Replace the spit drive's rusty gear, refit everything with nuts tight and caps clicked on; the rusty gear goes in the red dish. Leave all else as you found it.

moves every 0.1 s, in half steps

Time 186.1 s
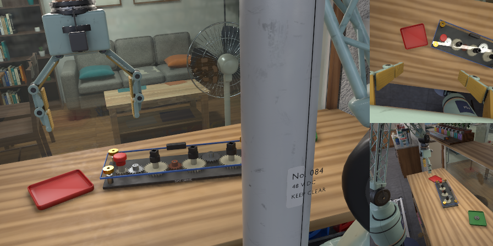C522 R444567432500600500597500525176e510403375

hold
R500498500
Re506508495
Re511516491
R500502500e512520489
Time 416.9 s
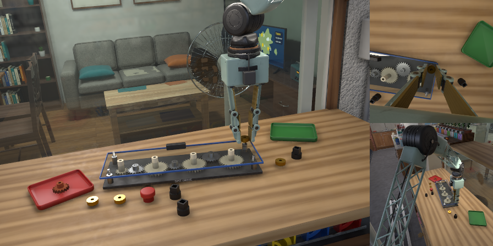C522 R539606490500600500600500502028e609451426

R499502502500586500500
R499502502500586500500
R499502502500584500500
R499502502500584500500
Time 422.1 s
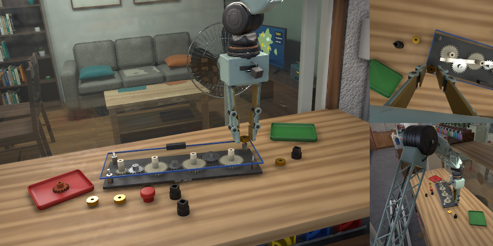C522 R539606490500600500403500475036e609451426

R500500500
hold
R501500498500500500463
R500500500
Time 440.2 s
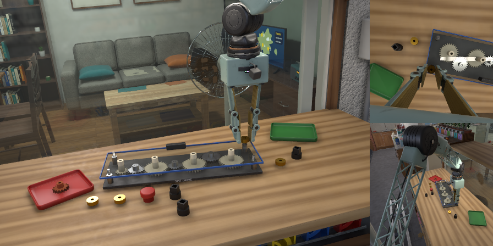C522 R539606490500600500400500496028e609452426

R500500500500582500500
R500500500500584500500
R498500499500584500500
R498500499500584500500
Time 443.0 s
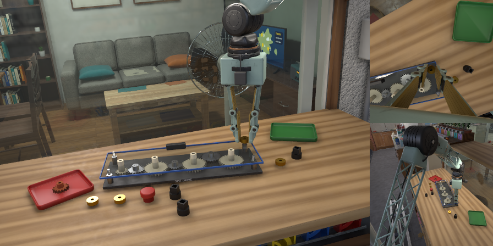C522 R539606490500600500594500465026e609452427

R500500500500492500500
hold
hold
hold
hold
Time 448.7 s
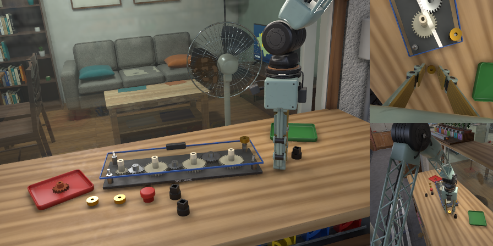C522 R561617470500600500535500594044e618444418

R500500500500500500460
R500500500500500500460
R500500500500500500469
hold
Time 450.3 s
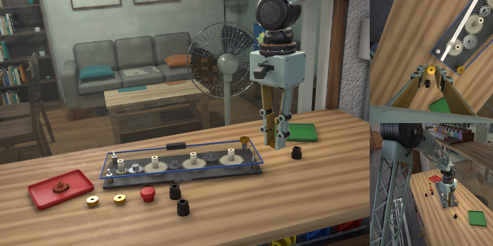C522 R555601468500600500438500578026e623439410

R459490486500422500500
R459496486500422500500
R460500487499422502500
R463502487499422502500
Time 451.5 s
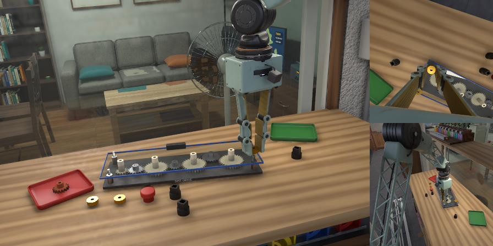C522 R540602463500600501408500461026e614442409

hold
hold
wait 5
R500502500
R500506500
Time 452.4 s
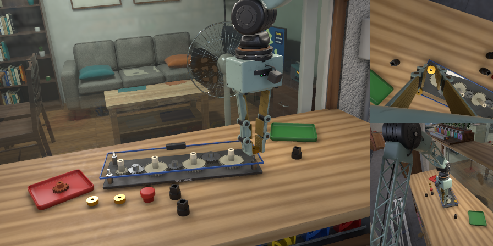C522 R540602463500600501408500462026e614442409

R500512500
R500516500
R500516500
R500512500
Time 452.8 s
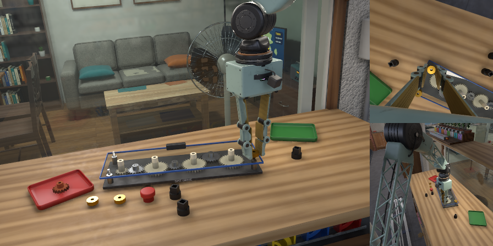C522 R540605463500600500408500462026e613443410

R500506500
hold
hold
R500502500499534502500
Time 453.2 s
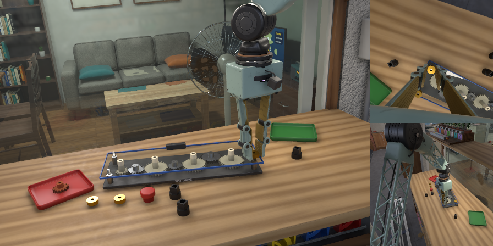C522 R540606463500600500407500464026e612443411

R500502500499568502500
R500502500500584500500
R500502500500584500500
R500502500499584502500
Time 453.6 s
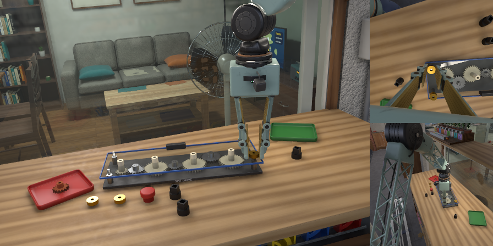C522 R540606463500600500403500523026e612443411

R500502500500586500500
R500502500500586500500
R500502500500584500500
R500502500500584500500
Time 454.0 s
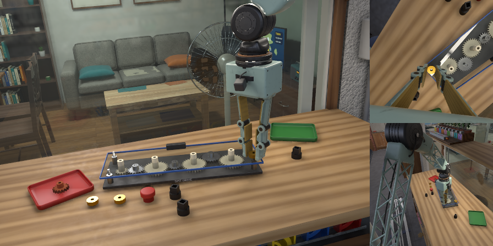C522 R540606463500600500434500575026e612444411

R500502500500584500500
R500502500499584502500
R500502500500584500500
R500502500500584500500
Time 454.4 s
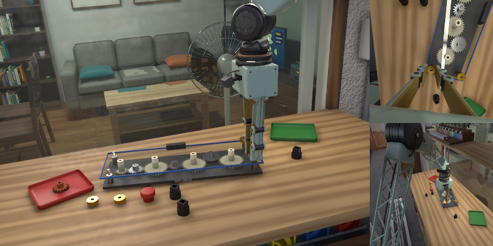C522 R540606463500600500491500600026e612444411

R500502500500582500500
R500502500500584500500
R500502500500584500500
R500502500500584500500
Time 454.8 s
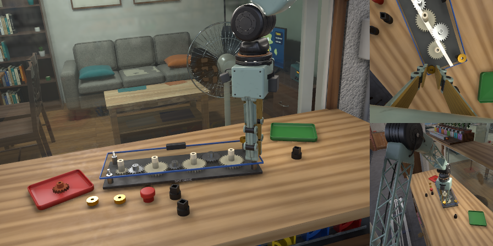C522 R540606463500600500550500586026e612444411

R500502500500582500500
R500502500500584500500
R500502500500584500500
R500502500500584500500
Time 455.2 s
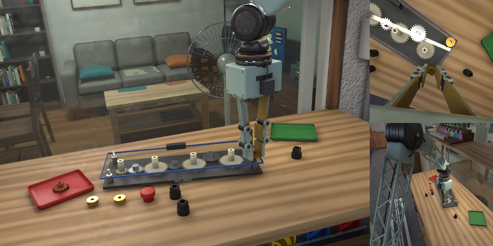C522 R540606463500600500591500541026e612444411

R500502500500584500500
R500502500500584500500
R500502500500582500500
R500502500500582500500
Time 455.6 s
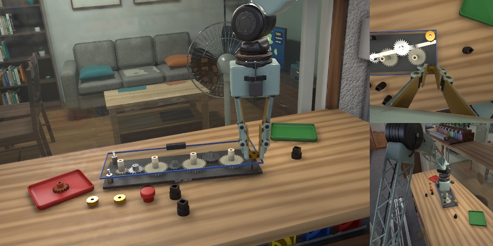C522 R540606463500600500598500481026e612444411

R500502500500584500500
R500502500500584500500
R500502500500584500500
R500502500500584500500
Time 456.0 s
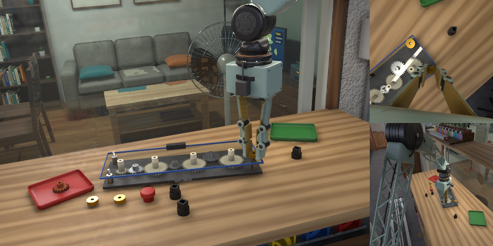C522 R540606463500600500569500427026e612444411

R500502500500584500500
R500502500500584500500
R500502500500584500500
R500502500500584500500
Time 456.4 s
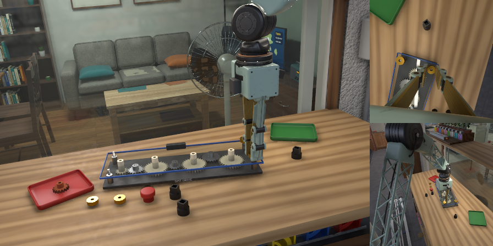C522 R540606463500600500513500401026e612444411

R500502500500582500500
R500502500500578500510
R500502500500552500500
R500502500500520500500
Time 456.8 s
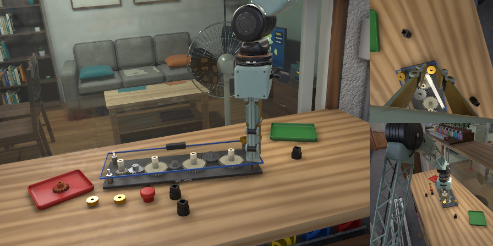C522 R540606463500600500468500405037e612444411

R500500500500504500500
R500500500500496500500
R498500499500468500500
R498500499500436500500
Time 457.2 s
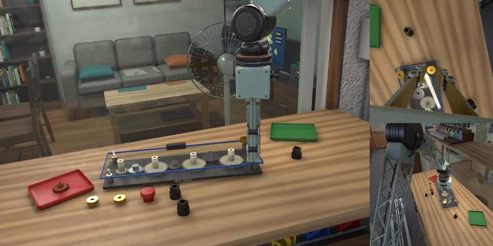C522 R540606463500600500482500402037e612444411

R500500500500418500500
R502500501500416500500
R500500500500416500500
R500498500500416500500
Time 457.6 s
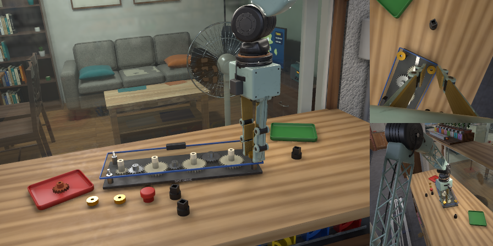C522 R540606463500600500543500410037e612444411

R500498500500416500500
R500500500500418500500
R500500500500416500500
R500500500500416500500
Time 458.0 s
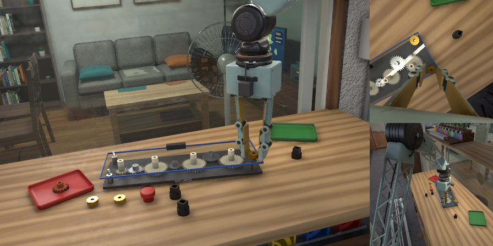C522 R540606463500600500587500451037e612444411

R500500500500416500500
R500500500500416500500
R500500500500416500500
R500498500500418500500
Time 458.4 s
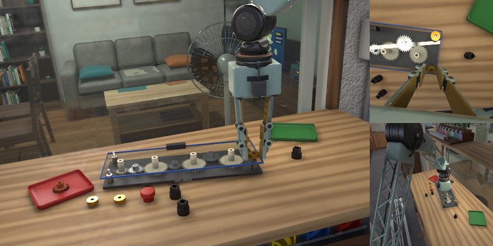C522 R540606463500600500599500511037e612444411

R500500500500416500500
R500500500500416500500
R500500500500418500500
R500500500500418500500
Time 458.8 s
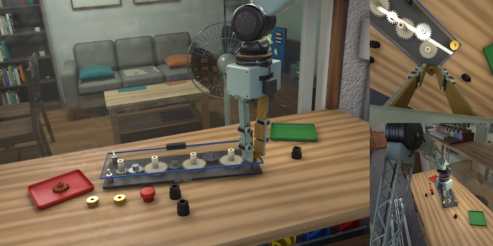C522 R540606463500600500575500567037e612444411

R500500500500416500500
R500500500500416500500
R500500500500416500500
R500498500500416500500
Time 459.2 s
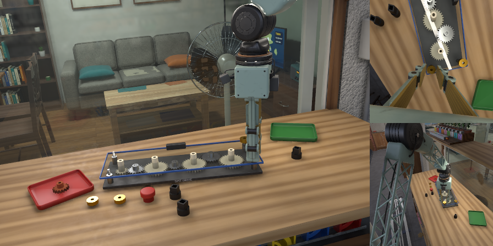C522 R540606463500600500522500598037e612444411

R500500500500416500500
R500500500500418500500
R500500500500418500500
R500498500500416500500
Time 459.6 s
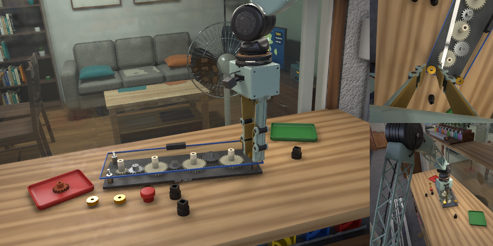C522 R540606463500600500462500592037e612444411

R500500500500416500500
R500500500500416500500
R500500500500416500500
R500498500500416500500
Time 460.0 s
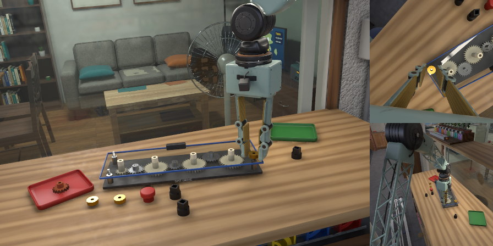C522 R540606463500600500415501552037e612444411

R500500500500416500500
R500500500500418500500
R500500500499418502500
R500500500499416502500
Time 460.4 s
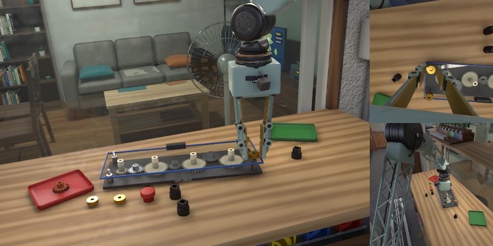C522 R540606463500600500400500493037e612444411

R500500500500418500500
R500500500500444500500
R500500500500478500500
hold
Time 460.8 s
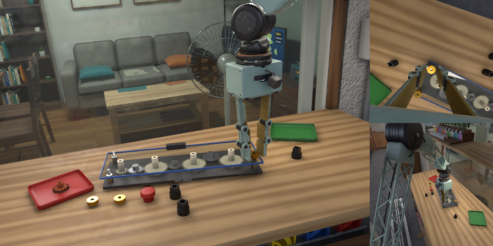C522 R540606463500600500408500461037e612444411

R500500500500500500463
hold
hold
hold
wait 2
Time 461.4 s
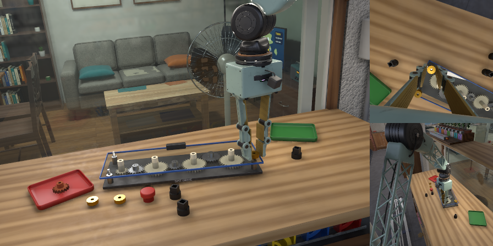C522 R540606463500600500408500461028e612444411

hold
hold
hold
hold
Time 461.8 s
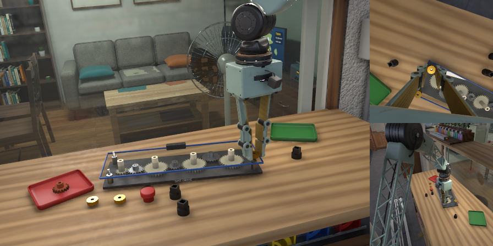C522 R540606463500600500408500461026e612444411

R500500500500534500500
R500500500500570500500
R500500500500584500500
R500500500500584500500
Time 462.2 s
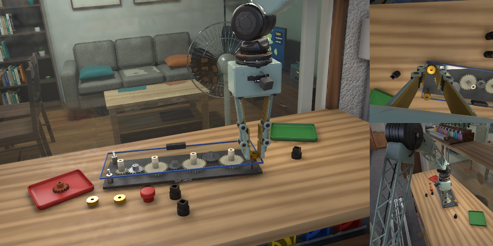C522 R540606463500600500400500500026e612443411

R500500500500584500500
R500500500500570500500
R500500500500546500500
R500500500500532500500
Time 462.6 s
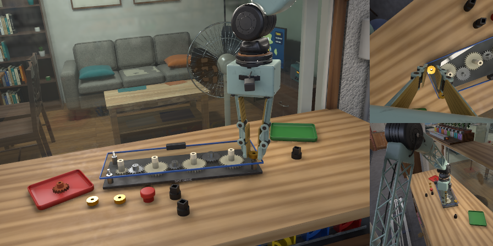C522 R540606463500600500412500548026e613443411

R500500500500528500500
R500500500500528500500
R500500500500526500500
R500500500500526500500
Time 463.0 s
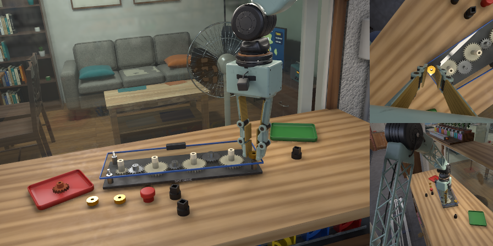C522 R540606463500600500424500565026e613443411

R500500500500528500500
R500500500500528500500
R500500500500526500500
R500500500500526500500
